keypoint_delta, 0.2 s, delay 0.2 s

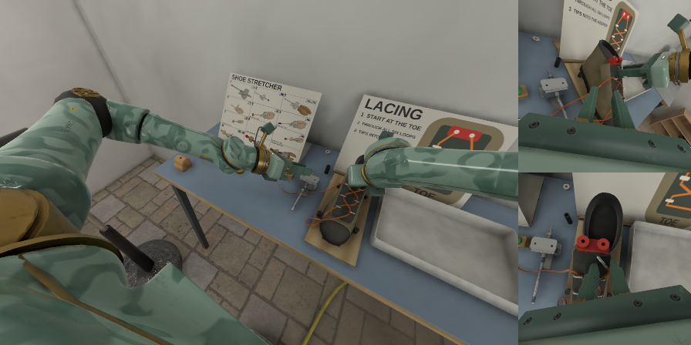R 300 413 354, 30 83 48, 95 -22 -22, 20. L 126 384 381, 92 37 14, 28 -38 -88, 24. Base. Camera 573, 0 72 69, 100 0 0

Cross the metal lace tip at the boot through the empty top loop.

R501505502 L500500500 B500500500
